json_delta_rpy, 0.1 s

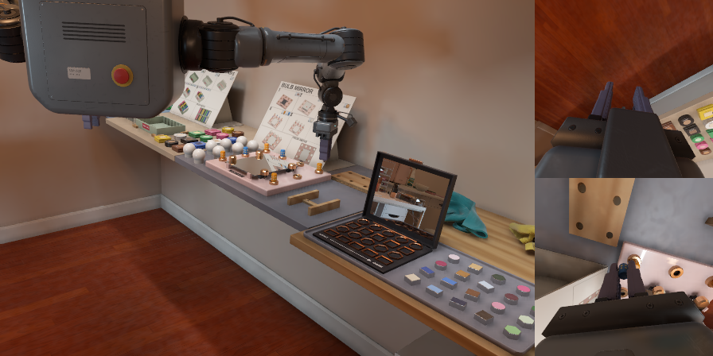R 460 -548 85, 0 0 -100, -93 36 0, 17. L 480 270 141, 0 0 -100, 99 -12 0, 38. Base. Camera -1100 -422 543, 94 4 -33, 6 -100 5

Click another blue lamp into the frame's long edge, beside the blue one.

{"right": {"position": {"x": 11.8, "y": 18.1, "z": 0.2}, "rotation": {"roll": -0.1, "pitch": 0.0, "yaw": -0.5}, "grip": 0.00}}
